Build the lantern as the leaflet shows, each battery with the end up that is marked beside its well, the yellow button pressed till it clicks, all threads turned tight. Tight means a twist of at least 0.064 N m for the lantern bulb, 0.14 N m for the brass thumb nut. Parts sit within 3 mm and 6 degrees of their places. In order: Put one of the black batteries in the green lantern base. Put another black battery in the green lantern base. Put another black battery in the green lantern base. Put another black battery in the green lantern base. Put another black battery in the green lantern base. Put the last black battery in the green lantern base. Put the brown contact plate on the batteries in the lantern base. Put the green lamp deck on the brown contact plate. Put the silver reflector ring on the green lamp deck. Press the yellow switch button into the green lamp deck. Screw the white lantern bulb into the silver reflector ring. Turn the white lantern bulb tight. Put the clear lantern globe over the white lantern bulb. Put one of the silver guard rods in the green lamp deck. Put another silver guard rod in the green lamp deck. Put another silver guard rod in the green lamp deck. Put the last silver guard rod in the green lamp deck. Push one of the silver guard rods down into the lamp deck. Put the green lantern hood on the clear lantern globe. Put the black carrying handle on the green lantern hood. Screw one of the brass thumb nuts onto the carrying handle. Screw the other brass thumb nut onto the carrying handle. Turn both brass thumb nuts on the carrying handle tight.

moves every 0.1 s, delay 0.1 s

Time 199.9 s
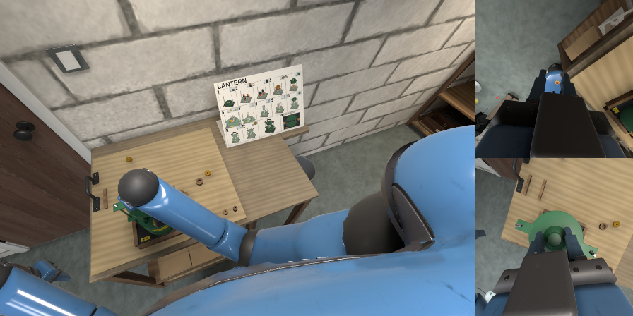C556 R427646316461586532564500577042e509644276 L364685260492600503553501585032e438653227

R501482500 L495493530507506505500
R501478501 L493491545509509508500
R507479505501502501500 L492489555511511509500
R520485513503506503500 L492487560510513509500
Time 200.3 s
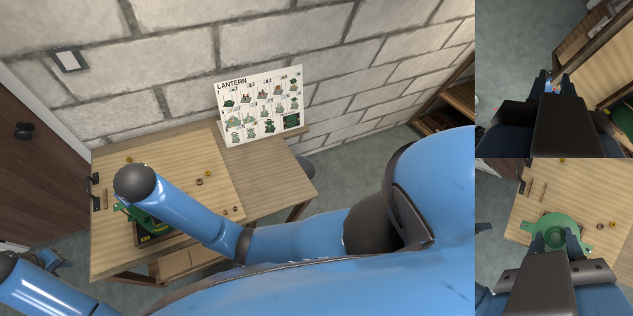C556 R427638316461586533564500577042e505642278 L362682275484597515561498579032e436652229

R534495522505509505500 L492486561509513508500
R545504529507512508500 L493485561507512507500
R552510532507514510500 L493486560506512505500
R554514533507513510500 L493489560505513505500
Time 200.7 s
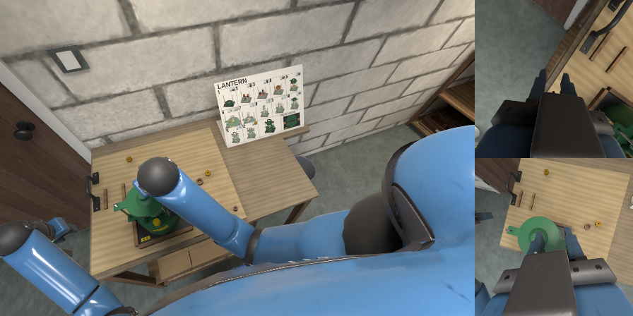C556 R443637327459579545575501566042e521649275 L359677302478593530575497566032e428650238

R553516532507512510500 L493493560504514504500
R553517531506510509500 L493496560503514503500
R553518529505508507500 L493498555503513503500
R554520528504507506500 L495499547502511503500
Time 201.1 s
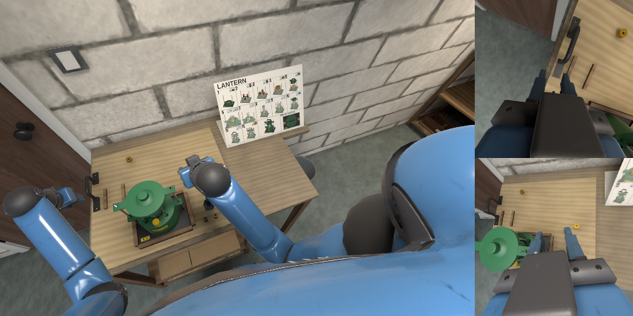C556 R464643339457570558584507554042e539653268 L356674325480590538586498551032e421647248

R554521526503506505500 L496500537502509502500
R555522524501504503500 L497503524502506502500
R556522522499504501500 L499504512501503501500
R558520518497506500500 L499502504
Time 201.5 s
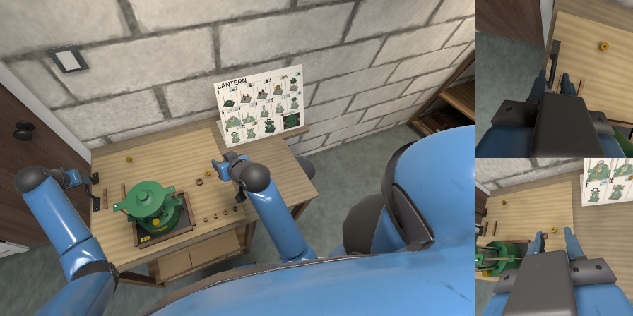C556 R491654352457564564588512547042e551652251 L354675342482588543592500538032e415641258

R560517513494508500500
R562514508490511500500
R565510503488514500500
R566505497486517499500
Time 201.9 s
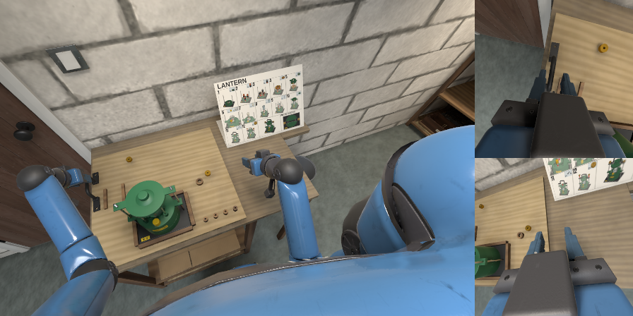C556 R514660356464570562592516536042e547652248 L354675343482588544592500538032e415641258

R566501491485520498500
R566498487484524497500
R566496484484526497500
R567494483485527496500
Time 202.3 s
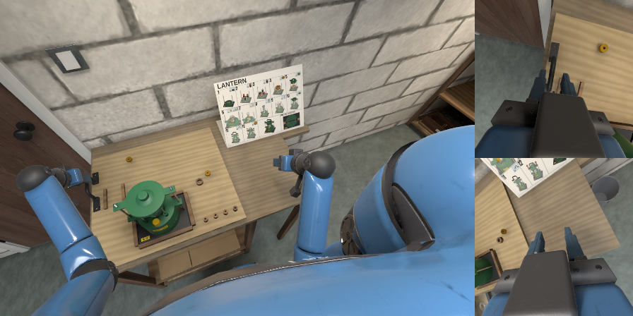C556 R547660352485584552598519498042e543653255 L354675342482588544592500538032e415641258

R564495483487527495500
R558498484490525494500
R548502486492521494500
R532506490495515496500
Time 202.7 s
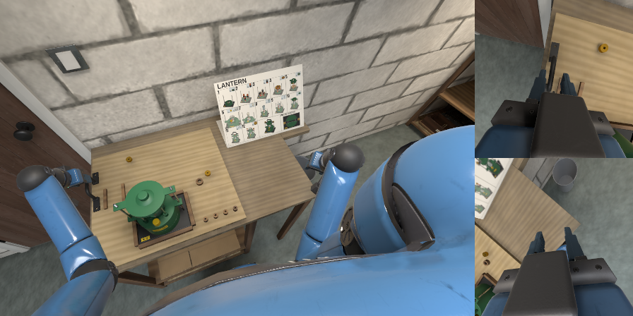C556 R573659344508592539591510459042e544653262 L354676342482588544592500538032e415641258

R518507495497509497500
R508504498
hold
hold
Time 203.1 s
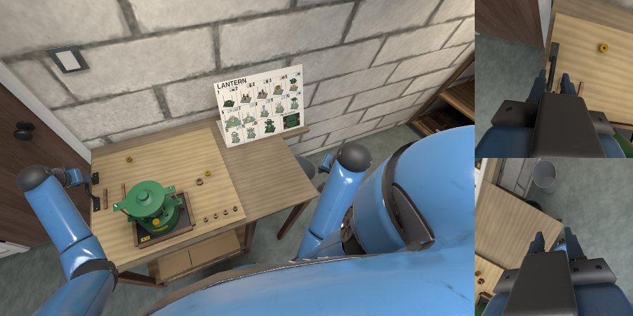C556 R580661342515593534586505449042e545653263 L354676342482588544592500538032e415641258

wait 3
L500500499
hold
hold
L498504500
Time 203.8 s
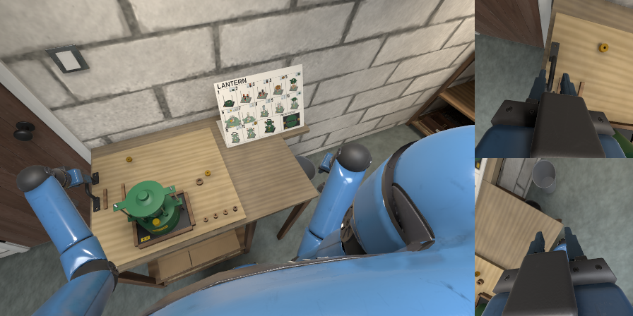C556 R580661343515593534586505449042e545653263 L354676342482588544592500538032e415641258

L497509500
L498511500
L499511500
L500510500
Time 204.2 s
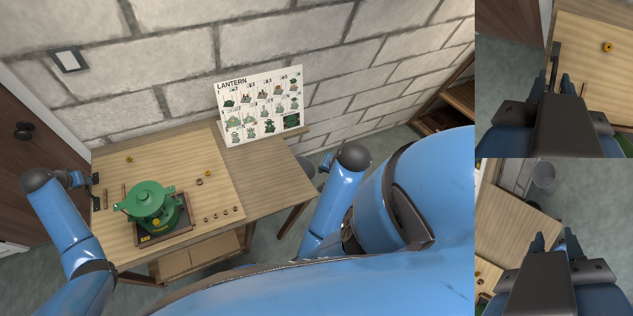C556 R580661343515593534586505449042e545653263 L353680342482588543592500538032e415641257

L501508500
L501508500
L500507500
L500504500
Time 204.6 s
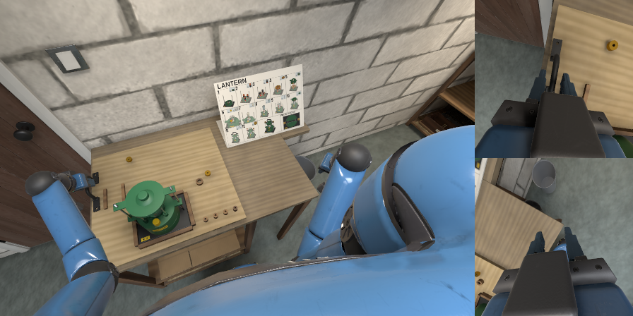C556 R580661343515593534586505449042e545653263 L353684342482588543592500538032e416642257

hold
L500500500
hold
L500499500500501500476
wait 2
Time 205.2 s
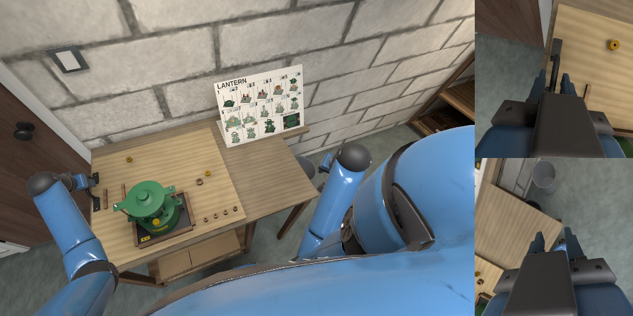C556 R580661343515593534586505449042e545653263 L353684342483588544593500537032e415642257

hold
hold
hold
L500498500
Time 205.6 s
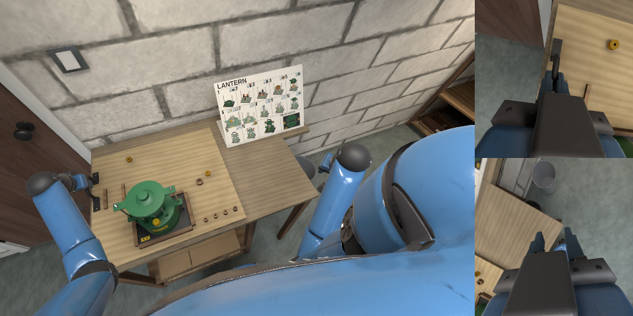C556 R580661343515593534586505449042e545653263 L353684342483588544593500537011e416642257

L500490500500500500496
L500482500500500501504
L500480500
L500483500
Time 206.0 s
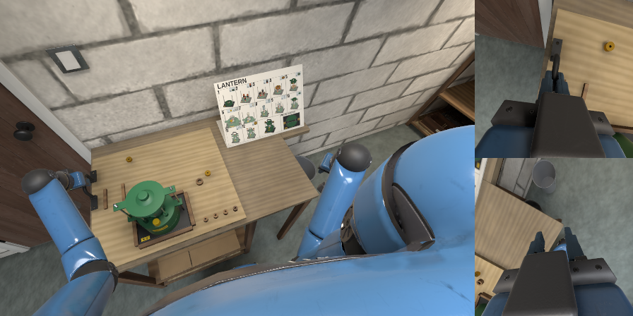C556 R580661343515593534586505449042e545653263 L353678342482588544593501537011e415641258

L500490500
hold
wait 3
B500501500
B500506500
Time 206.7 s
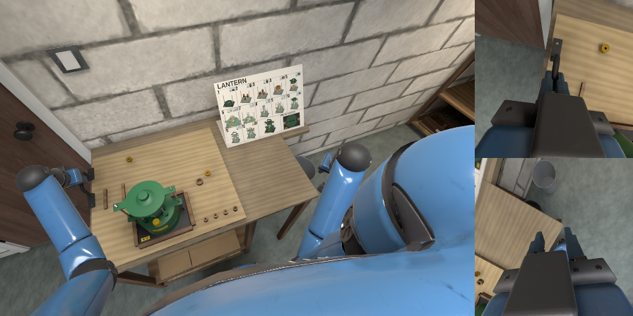C556 R580661343515593534586505449042e545653263 L353676343482588544593501537011e415641258

L500500499 B500513500
B500521500
B500528500
B500534500
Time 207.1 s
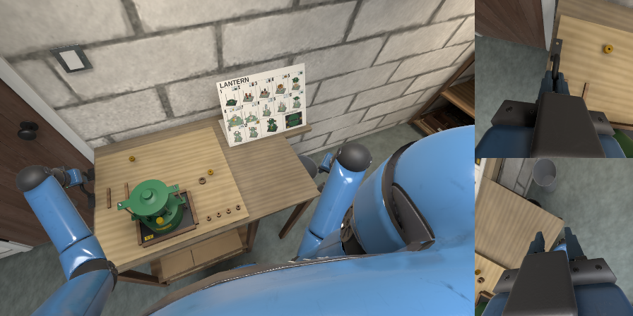C556 R580662342515593534586505449042e542653262 L353675342482588543593501537011e412641257

L498501499500500499500 B500539499
B501544499
L500499500 B501549500
B501553500
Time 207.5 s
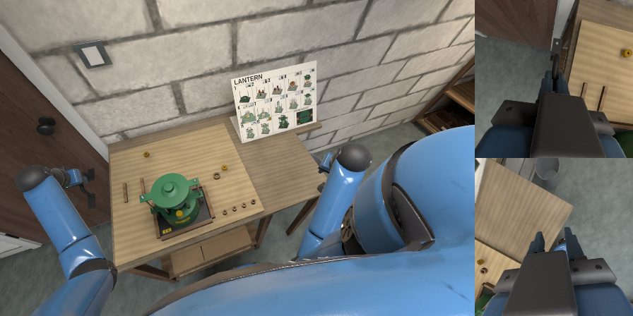C556 R580661343515593534586505449042e541653262 L353676342482588543593500537011e411641257

B500556499
B500559500
B501561500
B501561499
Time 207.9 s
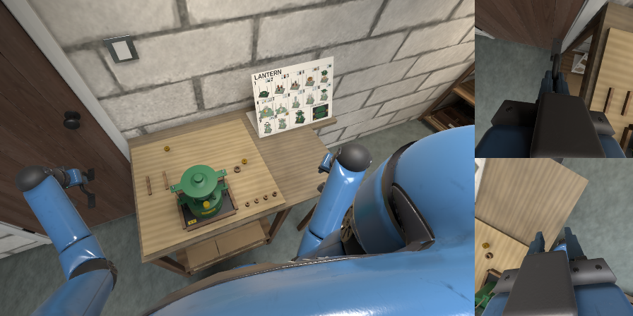C556 R580661343515593534586505449042e541653261 L353676342482588543593500537011e411641257

B501560499
B500560500
B501558500
B500556500
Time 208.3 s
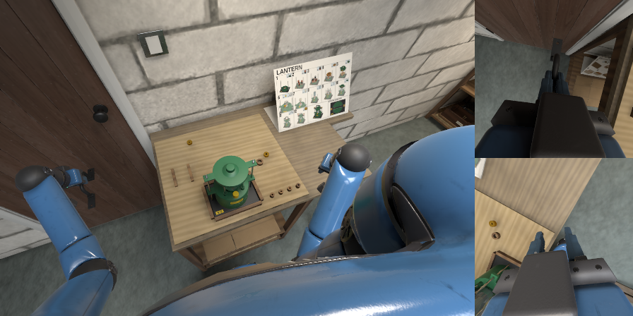C556 R580661342515593534586505449042e545653262 L353676342482588543593500537011e415641258

B500552500
B500549499
B501544499
B501538500
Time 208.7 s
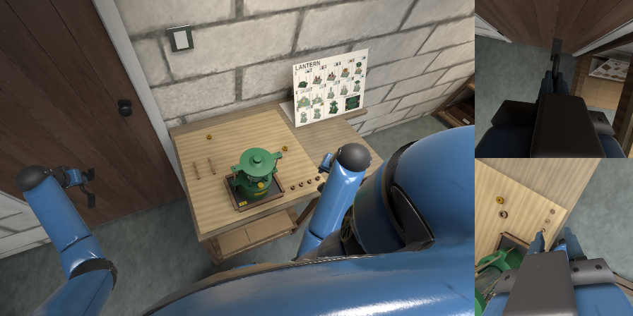C556 R580661343515593534586505449042e543653262 L353676343483588544593500537011e413641258

B501532500
B500526500
B500520500
B500513500
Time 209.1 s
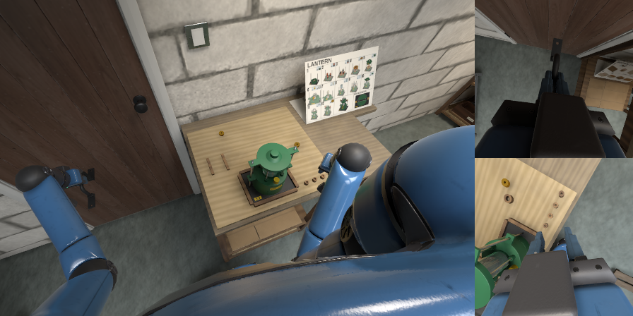C556 R580661343515593534586505449042e545653262 L353676342483588543593500537011e415641258

hold
hold
hold
hold
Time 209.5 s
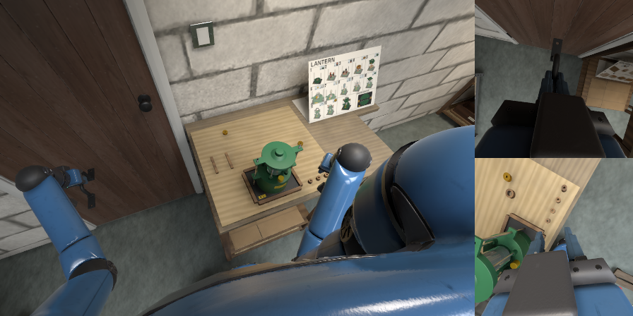C556 R580661343515593534586505449042e545653263 L353676342483588543593500537011e415641258

hold
hold
hold
hold
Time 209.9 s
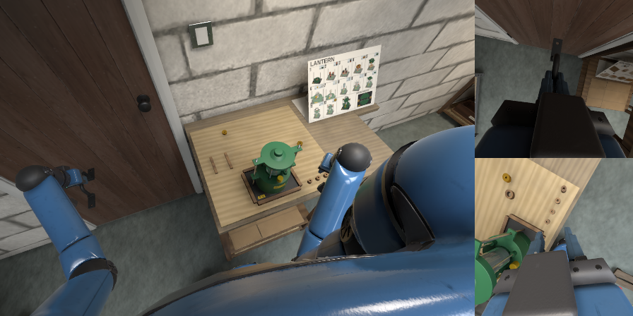C556 R580661343515593534586505449042e545653263 L353676342482588543593500537011e415641258

hold
L514495502500506501500
L528491503501513501500
L543486504502520501500
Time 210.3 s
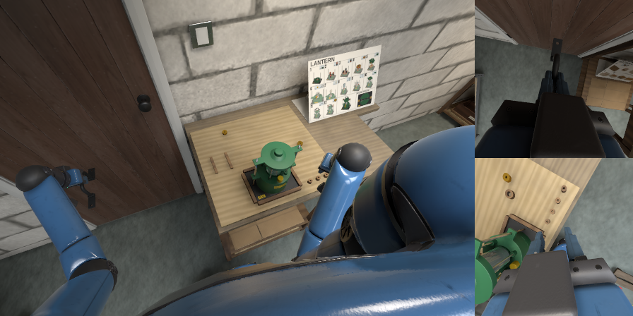C556 R580661342515593534586505449042e545653262 L357674343485588545595501531011e417642257

L555482506503525502500
L562481507504527503500
L564481508506528504500
L563481508507527504500
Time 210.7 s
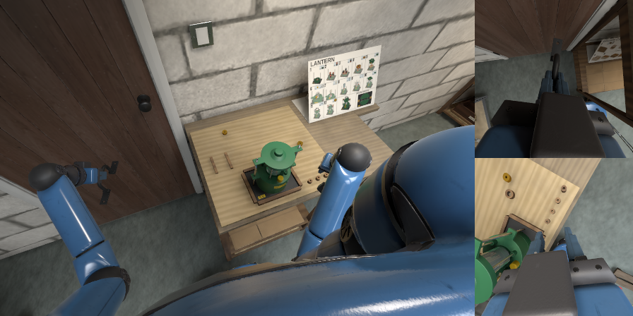C556 R580661343515593534586505449042e545653263 L378668345497586551600503500011e423645254

L563480507506525504500
L563480507506521504500
L563481506506519503500
L562480506506517503500
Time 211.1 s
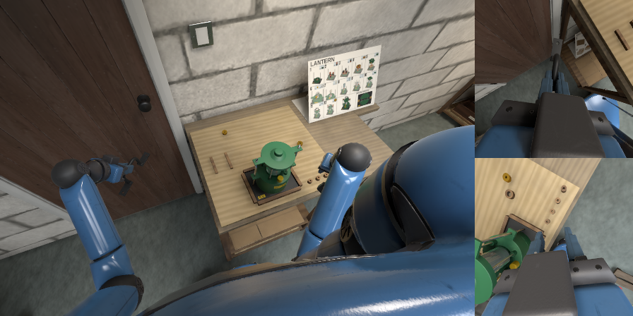C556 R580661343515593534586505449042e545653263 L405659348511581558593512465011e431648251

L562480506505514503500
L562480506504512502500
L562480506503510502500
L561480506503508502500
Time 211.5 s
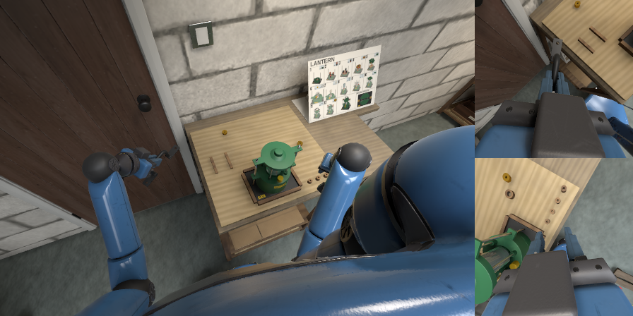C556 R580661343515593534586505449042e545653263 L432651351520577560582519447011e437649250

L561480505502507501500
L560481504501507501500
L560481504500506501500
L561480505499506501500
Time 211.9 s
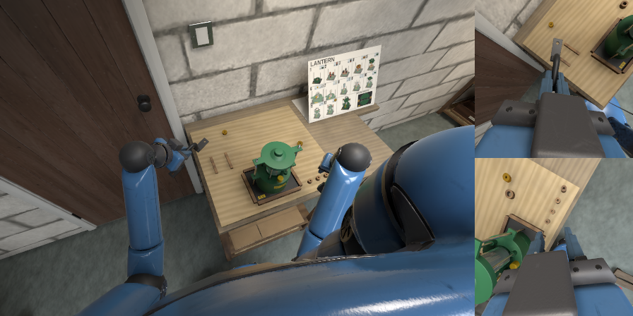C556 R580661343515593534586505449042e545653263 L459643353525576560575523439011e444647255

L561481504498507501500
L561482503497508501500
L561482503496509501500
L561483502494510501500
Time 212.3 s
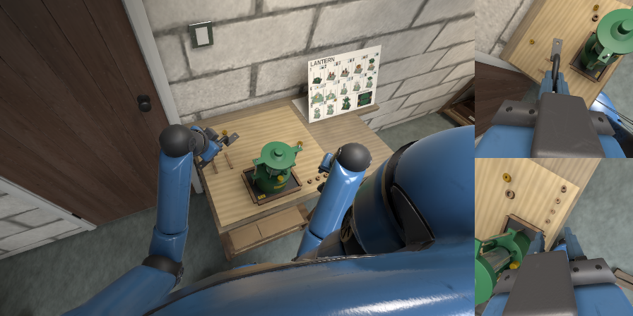C556 R580661343515593534586505449042e545653263 L490633355530579553567523429011e458640269

L561483501492512501500
L562484500490514500500
L561486499488516499500
L554491499489516499500
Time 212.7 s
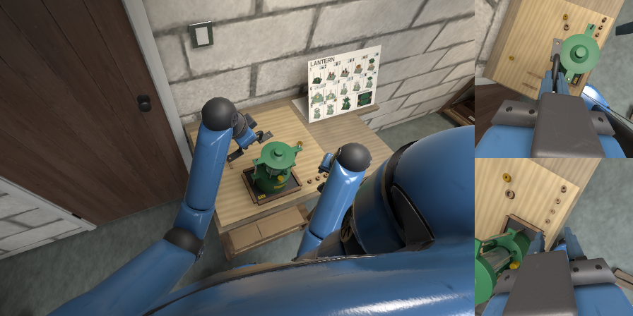C556 R580661343515593534586505449042e545653263 L514627355536585539554515417011e468631278

L544496499491514498500
L529503498493509498500
L514508499496504498500
L504507500499502499500
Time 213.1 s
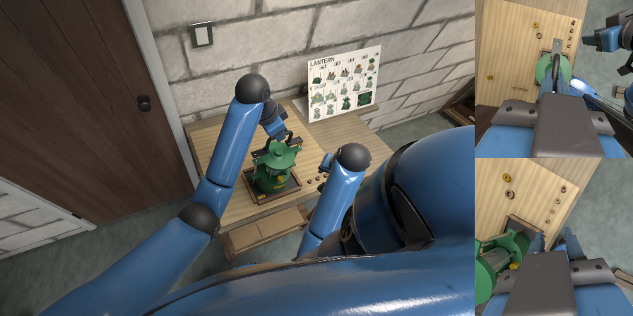C556 R580661342515593534586505449042e544653262 L534626354543589517536500407011e477619286

hold
hold
hold
hold
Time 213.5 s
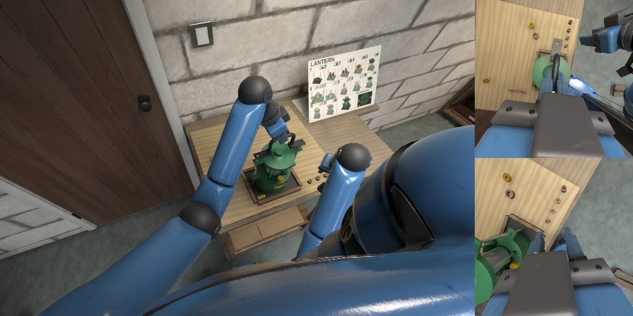C556 R580661343515593534586505449042e545653263 L535628355544588516535500406011e477620286

hold
hold
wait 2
L499504500
L499508499
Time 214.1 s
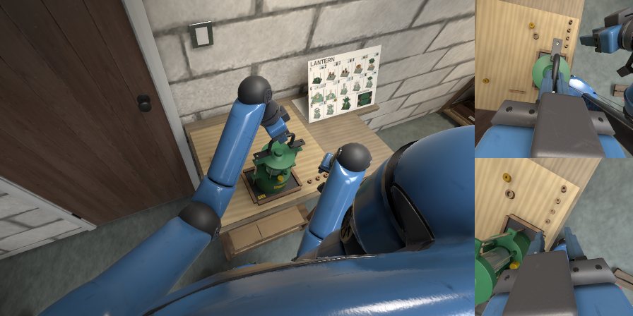C556 R580661343515593534586505449042e545653263 L535628355544588517535500406011e477620286

L499508499
L500506500
L500507500
L500508500
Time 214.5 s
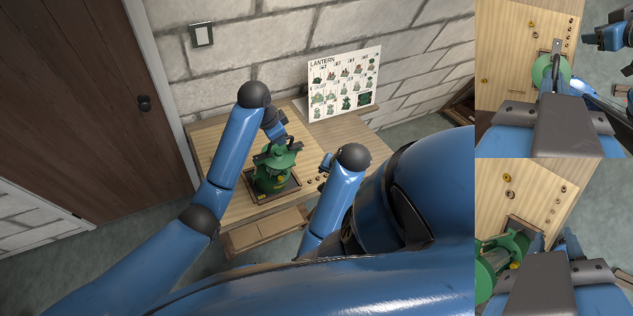C556 R580661343515593534586505449042e545653263 L534631355544588517535500406011e477622285

L500509500
L500509500
L500506500
hold
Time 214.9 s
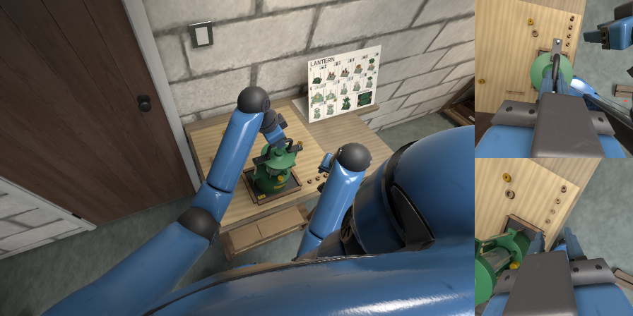C556 R580661343515593534586505449042e545653263 L534635355544588516535500406011e476623284

hold
R500500500500500500503 L500500499500500500513
hold
hold
L500500500
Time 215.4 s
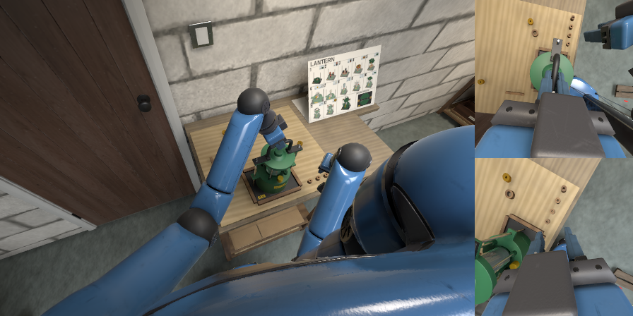C556 R580661343515593534586505449043e545653263 L534636355544588517535500406024e476623283

L500496500
L500488500
R498494503501499500500 L500481500
R495484510503498500500 L500477500
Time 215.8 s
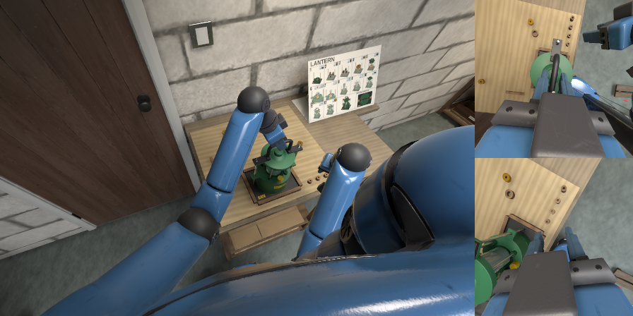C556 R580661343515593534586505449045e545653263 L534632355544588517535500406024e477621285

R490476522506495499500 L496479500502499500500
R483470536509491498500 L488486500504496500500
R476468546512489498500 L474492501507491499500
R471469549513489498500 L457494501512485498500
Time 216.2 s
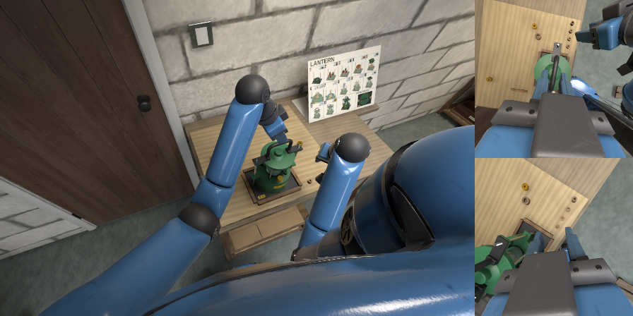C556 R574650355513588546591508459045e548652274 L530625355543587523539504408024e474623284

R465472545512490497500 L444497499515481498500
R456477539511491497500 L437501497514480497500
R449483531509493497500 L435504495511481497500
R444490523506495498500 L436507494508482497500
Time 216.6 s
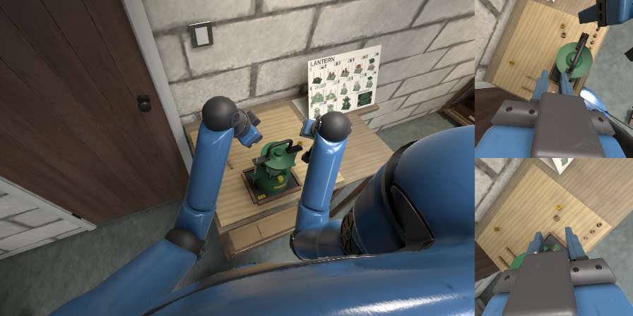C556 R557639374509579561596510474045e546651283 L506624354536578551563519425024e462637272

R441496518504497499500 L436509494505483498500
R440499515502498499500 L436511493502483498500
R441502517500498499500 L436510491500483498500
R443504523498498499500 L435508490499483499500
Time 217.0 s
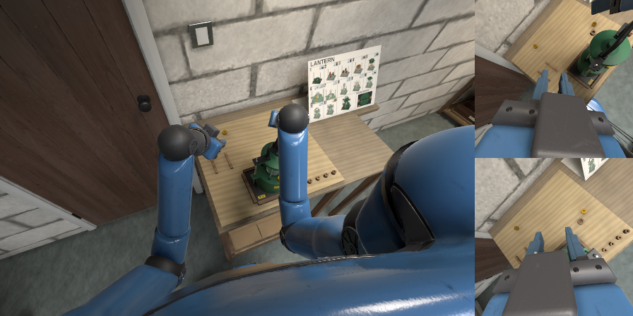C556 R535637381508576565597508478045e540650287 L481627352526573563579521443024e454644263

R447504529497498499500 L435505489498482500500
R450505534497498499500 L435502489496480500500
R454507539496498499500 L439501489495481500500
R458509542495498499500 L444501489495482501500
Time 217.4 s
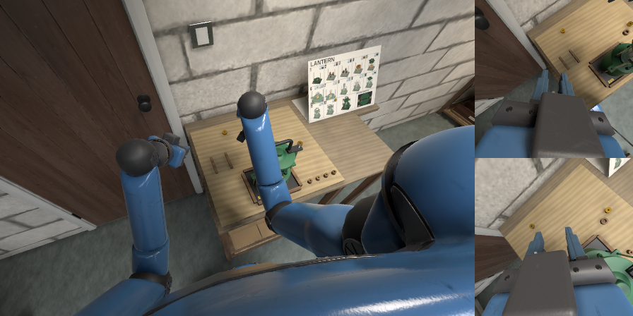C556 R509640395509578562598505480045e527642303 L449630346507576565593518469024e444647257

R462514542495498499500 L456501491496485501500
R465524540495498499500 L469502494498489501500
R471536535496499499500 L482503496499494501500
R477546528497499500500
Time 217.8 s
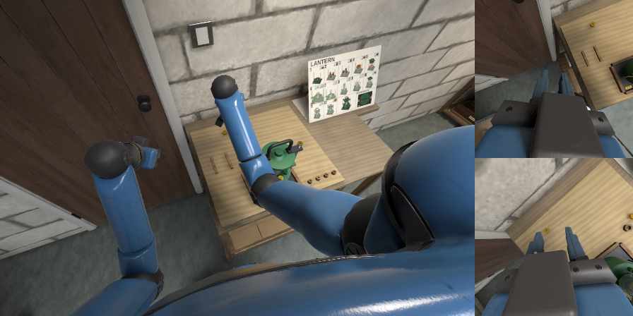C556 R492648413509583555598501482045e518631316 L432630342494578562598517487024e441647256

R483554520498499500500
R489558514498499500500
R494556509
R498551504
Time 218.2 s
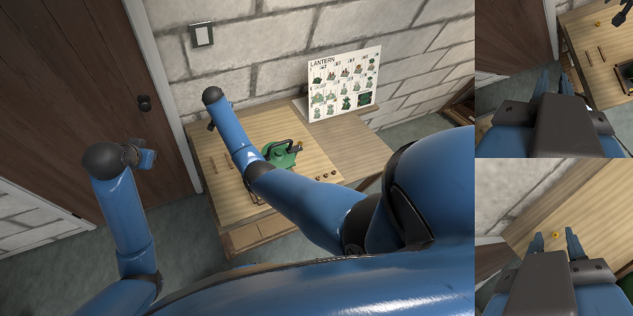C556 R485669421510585552598499483045e515627320 L431631342494579562598518488024e441647256

R500542501
R502530500
R502518500
hold
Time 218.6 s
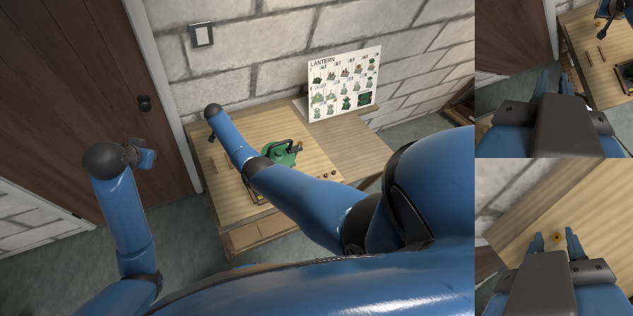C556 R484688422510585552599499483045e514624322 L432631342493579562598518488024e441647256

R501501500
R501500500
hold
R501504500
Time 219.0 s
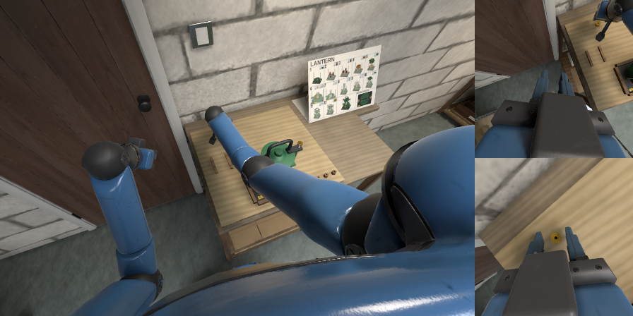C556 R484689422509585552599500483045e514624322 L431631342493579562598518488024e441647256

R501512500
R501516500
R501514500
R500508500
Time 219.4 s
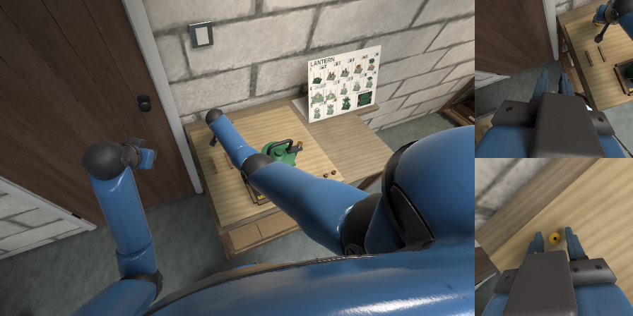C556 R484693423509585552599500483045e514623323 L431631342493579562598518488024e441647256

R500503500
hold
hold
R500500499500500500473
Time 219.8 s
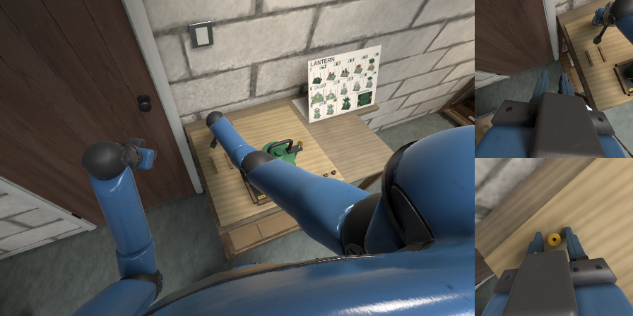C556 R484696423509585552599500483045e514622324 L431631342494579562598518488024e441647256

hold
R500499500
hold
hold
R500500500
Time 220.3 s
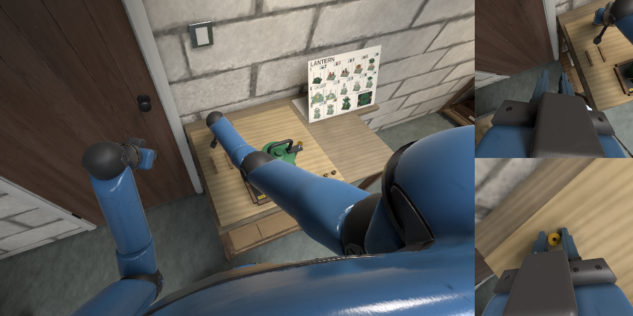C556 R484696423509585552599500483024e514622324 L432631342494579562598518488024e441647256

hold
hold
R500500500500500500495
R500498500
R500496500
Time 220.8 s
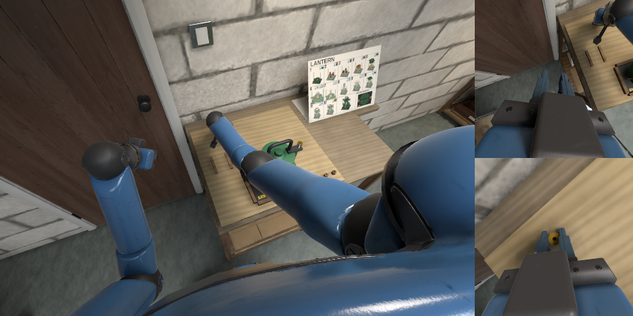C556 R484695423509585552599500483022e514622324 L431631342494579562598518488024e441647256

hold
hold
hold
R500497500 L500497500
R500491500e500491500 L500491500e500491501
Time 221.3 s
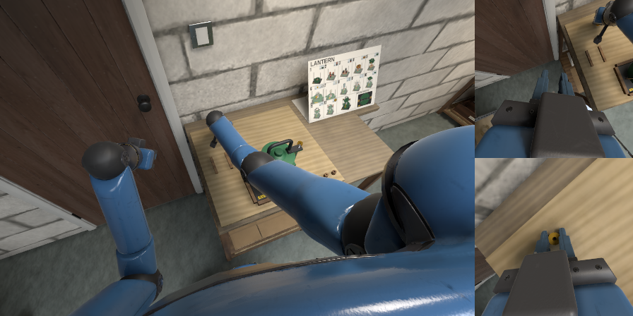C556 R484695423509585552599500483022e514622324 L431631342494579562598518488024e441647256

R500483500e500482501 L500483500e500483500
R500475500e501479500 L500476499e500478502
R500474499e501482498 L500475499e500478504
R500476499e501482499 L500476499e500479503
